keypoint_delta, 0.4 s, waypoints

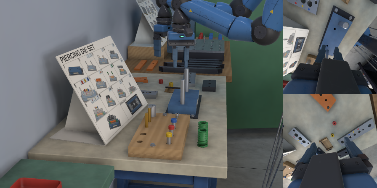R 97 356 1866, 0 100 0, 58 0 82, 94. L 144 347 1577, 0 100 1, 100 0 3, 30. Base. Camera 513, 0 28 96, 100 1 0

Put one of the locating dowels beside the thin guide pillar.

R500500500 L440509361502499518499499477 B500500500
